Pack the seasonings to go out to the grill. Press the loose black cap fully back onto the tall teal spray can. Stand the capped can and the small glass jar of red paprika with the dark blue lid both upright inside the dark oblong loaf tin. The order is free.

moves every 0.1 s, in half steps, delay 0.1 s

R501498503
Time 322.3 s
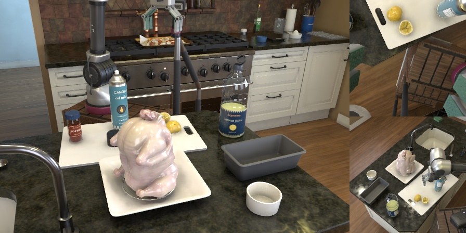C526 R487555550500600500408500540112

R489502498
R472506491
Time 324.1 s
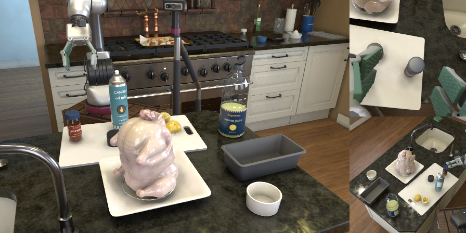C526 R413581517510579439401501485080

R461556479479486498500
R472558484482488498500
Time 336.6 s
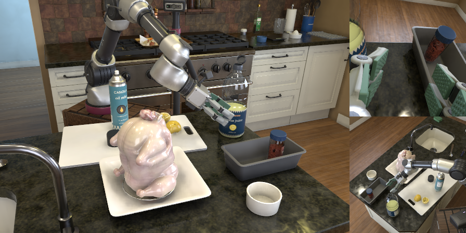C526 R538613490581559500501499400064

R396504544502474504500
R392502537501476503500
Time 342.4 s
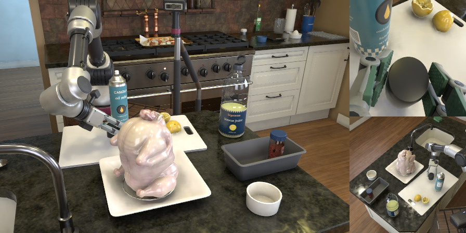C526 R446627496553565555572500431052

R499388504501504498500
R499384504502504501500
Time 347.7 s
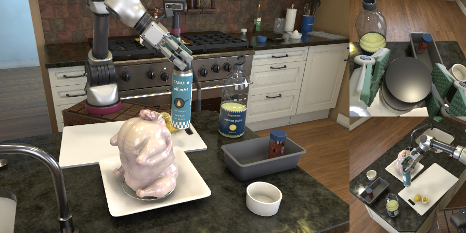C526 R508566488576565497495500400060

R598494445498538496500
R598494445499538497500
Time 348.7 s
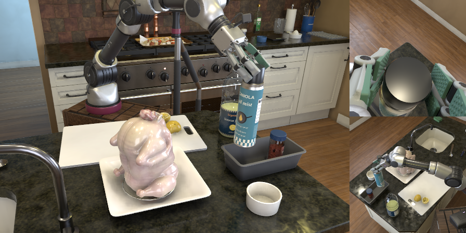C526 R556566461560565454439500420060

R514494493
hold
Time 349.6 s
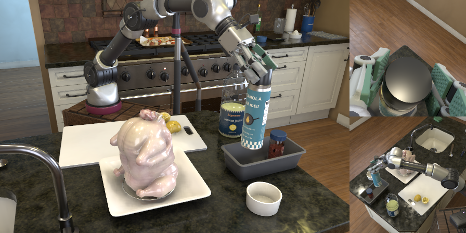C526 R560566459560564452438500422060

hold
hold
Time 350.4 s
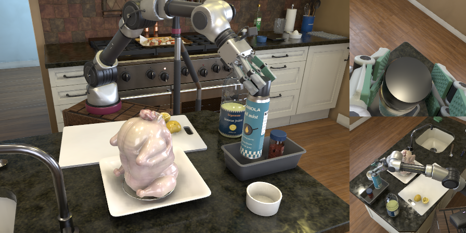C526 R560577459560564452438500422060

R497552505
R498532503
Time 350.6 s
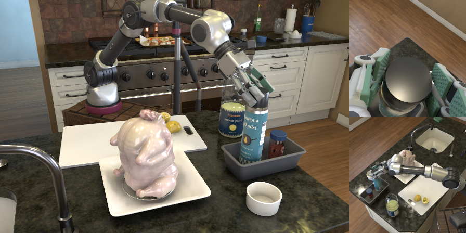C526 R560585459560564452438500422060

R498520503
hold
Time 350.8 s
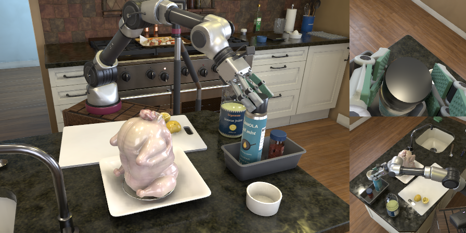C526 R560588459560564452438500422060

hold
hold
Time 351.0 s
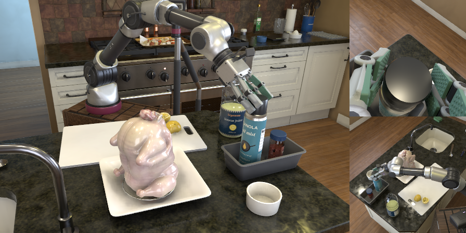C526 R560589459560564452438500422060

R499500504500500500526
hold
hold
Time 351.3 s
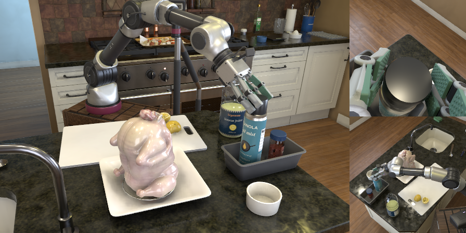C526 R560589459560564452438500422060

R499500502
hold
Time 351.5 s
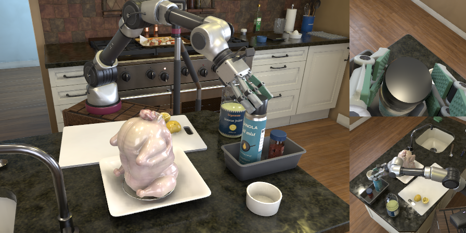C526 R560589459560564452438500422066

hold
hold
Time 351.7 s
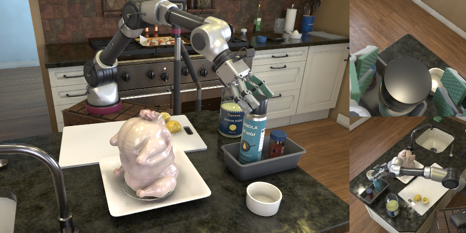C526 R560589459560564452438500422086

hold
R493488507
R482478517
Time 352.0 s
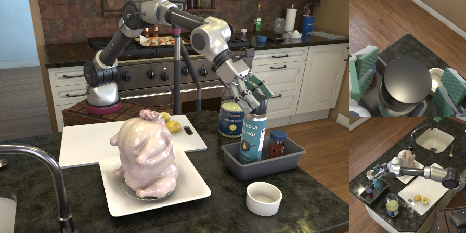C526 R559589459560564452438500422086

R467462528
R454446541
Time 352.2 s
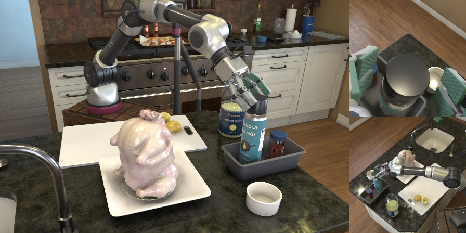C526 R557587461560564452438500422086

R446438546
R447440544
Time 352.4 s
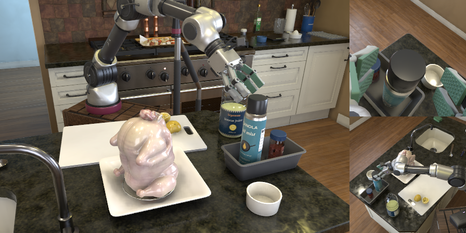C526 R552581465560564452438500422086

R457450536
R470462528
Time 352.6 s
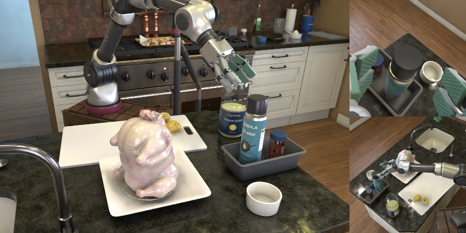C526 R546575469560564452438500422086

R482478517
R492488509
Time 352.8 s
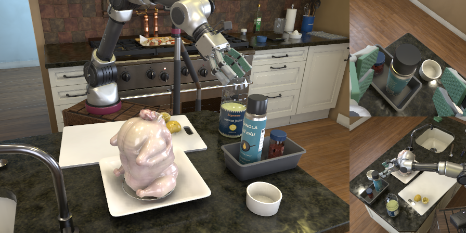C526 R544572472560564452438500422086

hold
hold
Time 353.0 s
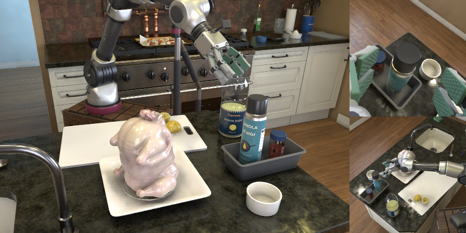C526 R543572472560564452438500422086

hold
R498496503
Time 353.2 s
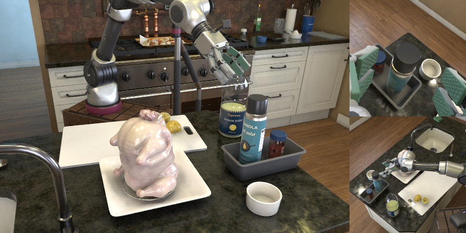C526 R543572472560564452438500422086

hold
hold
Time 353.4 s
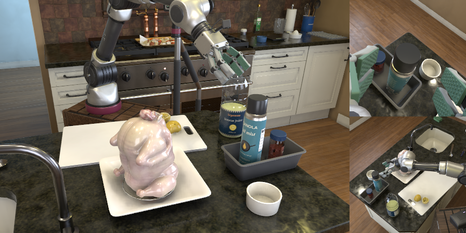C526 R543572472560564452438500422086

hold
hold
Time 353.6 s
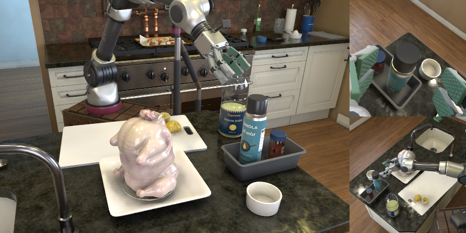C526 R543572472560564452438500422086

hold
hold
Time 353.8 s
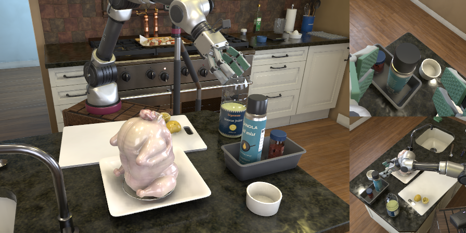C526 R543572472560564452438500422086

done
